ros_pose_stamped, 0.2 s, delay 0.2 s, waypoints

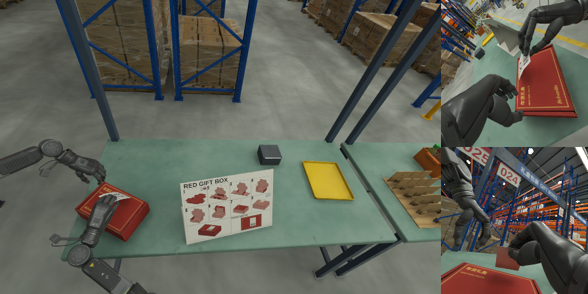R 513 49 181, 86 24 -45, 50 -24 83, 0, tips 15 40 124, 21 50 125, 3 54 126, -12 58 121, -28 53 109. L 588 165 159, 0 0 -100, -22 98 0, 36, tips 15 -21 124, 21 -72 125, 4 -72 125, -12 -73 122, -28 -75 109. Base. Camera 129 -437 1014, 70 8 -71, 20 -97 9
right_pose: {position: {x: 0.5133, y: 0.0487, z: 0.1808}, orientation: {x: 0.632, y: 0.570, z: 0.469, w: 0.234}}
right_gripper: {position: 0.0000}
right_thumb: {thumb_x: 0.0150, thumb_y: 0.0401, thumb_z: 0.1239}
right_index: {index_x: 0.0211, index_y: 0.0500, index_z: 0.1252}
right_middle: {middle_x: 0.0035, middle_y: 0.0537, middle_z: 0.1255}
right_ring: {ring_x: -0.0123, ring_y: 0.0577, ring_z: 0.1208}
right_little: {little_x: -0.0277, little_y: 0.0527, little_z: 0.1087}
left_pose: {position: {x: 0.5881, y: 0.1654, z: 0.1586}, orientation: {x: -0.109, y: 0.994, z: 0.000, w: 0.000}}
left_gripper: {position: 0.0357}
left_thumb: {thumb_x: 0.0149, thumb_y: -0.0213, thumb_z: 0.1242}
left_index: {index_x: 0.0210, index_y: -0.0720, index_z: 0.1252}
left_middle: {middle_x: 0.0041, middle_y: -0.0722, middle_z: 0.1248}
left_ring: {ring_x: -0.0123, ring_y: -0.0728, ring_z: 0.1218}
left_little: {little_x: -0.0277, little_y: -0.0753, little_z: 0.1088}
base: {forward: 0.0000, left: 0.0000, turn_left: 0.000}

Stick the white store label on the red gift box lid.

right_pose: {position: {x: 0.5135, y: 0.0466, z: 0.1562}, orientation: {x: 0.631, y: 0.553, z: 0.488, w: 0.240}}
right_gripper: {position: 0.0001}
right_thumb: {thumb_x: 0.0159, thumb_y: 0.0486, thumb_z: 0.1210}
right_index: {index_x: 0.0197, index_y: 0.0416, index_z: 0.1216}
right_middle: {middle_x: 0.0037, middle_y: 0.0515, middle_z: 0.1245}
right_ring: {ring_x: -0.0123, ring_y: 0.0576, ring_z: 0.1208}
right_little: {little_x: -0.0277, little_y: 0.0525, little_z: 0.1087}
left_pose: {position: {x: 0.5875, y: 0.1626, z: 0.1573}, orientation: {x: -0.108, y: 0.994, z: -0.001, w: 0.002}}
left_gripper: {position: 0.0359}
left_thumb: {thumb_x: 0.0150, thumb_y: -0.0211, thumb_z: 0.1242}
left_index: {index_x: 0.0210, index_y: -0.0721, index_z: 0.1252}
left_middle: {middle_x: 0.0040, middle_y: -0.0720, middle_z: 0.1248}
left_ring: {ring_x: -0.0123, ring_y: -0.0727, ring_z: 0.1218}
base: {forward: -0.0001, left: 0.0007, turn_left: -0.001}
